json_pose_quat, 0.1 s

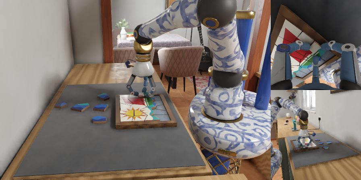R 133 -314 38, 0 0 -100, -61 79 0, 35, tips 0 -25 133, 21 12 133, -24 13 133. Base. Camera 941 0 407, -85 -37 -37, -39 92 0
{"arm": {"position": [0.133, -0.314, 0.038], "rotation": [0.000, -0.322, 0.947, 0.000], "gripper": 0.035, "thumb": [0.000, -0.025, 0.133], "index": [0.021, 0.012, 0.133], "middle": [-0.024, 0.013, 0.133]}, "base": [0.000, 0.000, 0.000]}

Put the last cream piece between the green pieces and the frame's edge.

{"arm": {"position": [0.133, -0.314, 0.033], "rotation": [0.001, -0.322, 0.947, -0.001], "gripper": 0.020, "thumb": [0.000, -0.021, 0.130], "index": [0.013, 0.009, 0.129], "middle": [-0.016, 0.009, 0.129]}}
